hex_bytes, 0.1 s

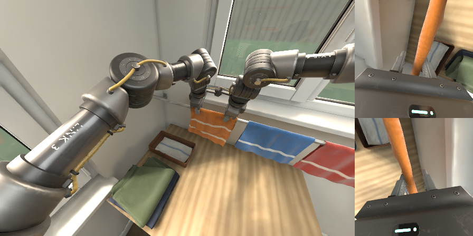R 247 367 469, 4 92 40, 43 -38 82, 40. L 120 370 537, 17 93 33, -43 37 -82, 41. Base. Head 3 39. Camera 743, 0 63 78, 100 0 0

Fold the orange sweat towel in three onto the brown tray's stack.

8058047E8800800800A1F8028017E4800800800A39800800800800800
